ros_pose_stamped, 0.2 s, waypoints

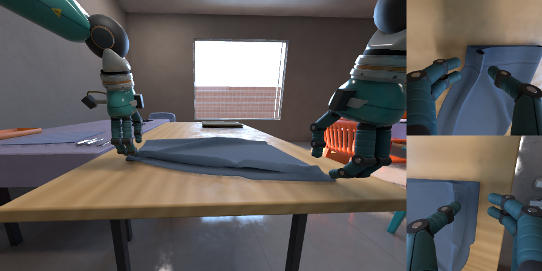R 434 -261 50, 31 0 -95, -95 0 -31, 40, tips 0 -29 145, 12 28 146, -12 28 146. L 568 160 52, 32 0 -95, 95 1 32, 40, tips 0 29 145, 12 -28 146, -12 -28 147. Base. Head -3 11. Camera 185 -5 152, 98 -5 -20, -5 -100 0
right_pose: {position: {x: 0.4337, y: -0.2605, z: 0.0502}, orientation: {x: -0.699, y: 0.697, z: -0.112, w: 0.112}}
right_gripper: {position: 0.0403}
right_thumb: {thumb_x: 0.0000, thumb_y: -0.0293, thumb_z: 0.1453}
right_index: {index_x: 0.0115, index_y: 0.0282, index_z: 0.1463}
right_middle: {middle_x: -0.0115, middle_y: 0.0280, middle_z: 0.1464}
left_pose: {position: {x: 0.5682, y: 0.1599, z: 0.0524}, orientation: {x: 0.695, y: 0.700, z: 0.115, w: 0.113}}
left_gripper: {position: 0.0404}
left_thumb: {thumb_x: 0.0000, thumb_y: 0.0294, thumb_z: 0.1453}
left_index: {index_x: 0.0115, index_y: -0.0282, index_z: 0.1462}
left_middle: {middle_x: -0.0115, middle_y: -0.0281, middle_z: 0.1465}
base: {forward: 0.0000, left: 0.0000, turn_left: 0.000}
head: {pan: -0.051, tilt: 0.200}

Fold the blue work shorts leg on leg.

right_pose: {position: {x: 0.4343, y: -0.2616, z: 0.0630}, orientation: {x: -0.699, y: 0.698, z: -0.109, w: 0.109}}
right_gripper: {position: 0.0405}
right_thumb: {thumb_x: 0.0000, thumb_y: -0.0290, thumb_z: 0.1450}
right_index: {index_x: 0.0115, index_y: 0.0290, index_z: 0.1465}
right_middle: {middle_x: -0.0115, middle_y: 0.0280, middle_z: 0.1463}
left_pose: {position: {x: 0.5667, y: 0.1600, z: 0.0652}, orientation: {x: 0.696, y: 0.701, z: 0.113, w: 0.111}}
left_gripper: {position: 0.0408}
left_thumb: {thumb_x: 0.0000, thumb_y: 0.0297, thumb_z: 0.1449}
left_index: {index_x: 0.0115, index_y: -0.0283, index_z: 0.1461}
left_middle: {middle_x: -0.0115, middle_y: -0.0280, middle_z: 0.1466}
base: {forward: -0.0001, left: 0.0001, turn_left: 0.000}
